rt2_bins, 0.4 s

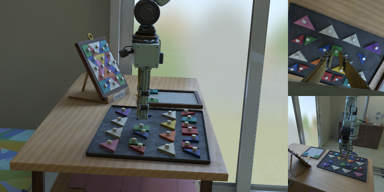R 928 80 834, 0 0 -100, 17 -98 0, 25. Camera 863 1669 1293, 4 -97 -25, -100 -5 4

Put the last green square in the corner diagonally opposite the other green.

0 128 128 106 128 128 128 219
